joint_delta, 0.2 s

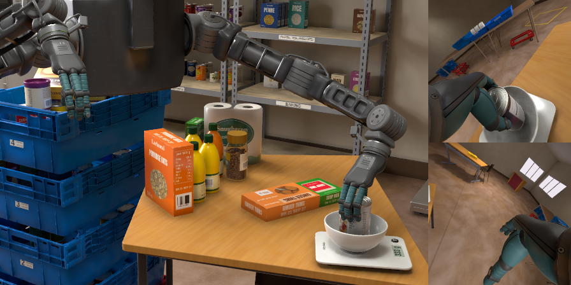R joints 41 72 -13 134 71 -96 46, 431 -308 394, 0 0 -100, 100 0 0, 96, tips 15 -12 123, 21 106 124, 4 106 125, -13 107 122. L joints 63 36 -60 50 99 -70 -69, 661 288 118, -1 2 -100, -33 94 2, 61, tips 16 -10 124, 22 -85 125, 4 -86 125, -12 -79 122. Torso joints 351. Base. Camera 1679 -732 717, -81 50 -30, 52 85 1

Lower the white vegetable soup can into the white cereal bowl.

R499501501500500501499500 L494493502489498506491485t503445480i498535492m500521495r500507499
